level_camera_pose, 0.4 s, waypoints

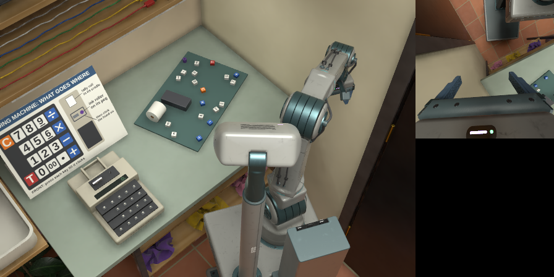R 345 1382 1076, 0 100 0, -96 0 -27, 110. Base. Camera 1674, -2 82 57, 100 3 0
R586846519500600500404500473110 B500500500

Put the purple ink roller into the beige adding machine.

B566507625
